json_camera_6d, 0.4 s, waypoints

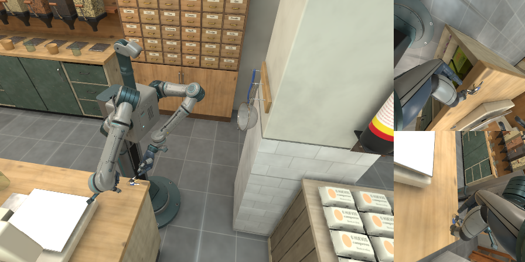R -379 265 1012, 30 59 75, -65 -46 61, 17, tips 15 22 122, 15 72 123, 6 37 87, -8 32 78, -18 32 70. L -317 231 1196, -55 57 -62, 3 -73 -69, 3, tips 15 -32 122, 16 -63 122, 6 -36 86, -9 -31 79, -18 -32 70. Camera 1897, 2 -73 -68
{"right": {"position": [-0.379, 0.265, 1.012], "rotation": [-0.702, 0.669, -0.244, -0.647, -0.456, 0.612], "gripper": 0.017, "thumb": [0.015, 0.022, 0.122], "index": [0.015, 0.072, 0.123], "middle": [0.006, 0.037, 0.087], "ring": [-0.008, 0.032, 0.078], "little": [-0.018, 0.032, 0.070]}, "left": {"position": [-0.317, 0.231, 1.196], "rotation": [0.838, 0.392, -0.380, 0.028, -0.725, -0.688], "gripper": 0.003, "thumb": [0.015, -0.032, 0.122], "index": [0.016, -0.063, 0.122], "middle": [0.006, -0.036, 0.086], "ring": [-0.009, -0.031, 0.079], "little": [-0.018, -0.032, 0.070]}}

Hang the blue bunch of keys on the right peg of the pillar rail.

{"right": {"position": [-0.379, 0.265, 1.012], "rotation": [-0.702, 0.669, -0.244, -0.647, -0.456, 0.611], "gripper": 0.017, "thumb": [0.015, 0.022, 0.122], "index": [0.015, 0.072, 0.123], "middle": [0.006, 0.037, 0.086], "ring": [-0.008, 0.032, 0.078], "little": [-0.018, 0.032, 0.070]}, "left": {"position": [-0.335, 0.248, 1.177], "rotation": [0.837, 0.395, -0.378, 0.026, -0.719, -0.694], "gripper": 0.003, "thumb": [0.015, -0.032, 0.122], "index": [0.015, -0.063, 0.122], "middle": [0.006, -0.036, 0.087], "ring": [-0.009, -0.032, 0.078], "little": [-0.017, -0.032, 0.071]}}
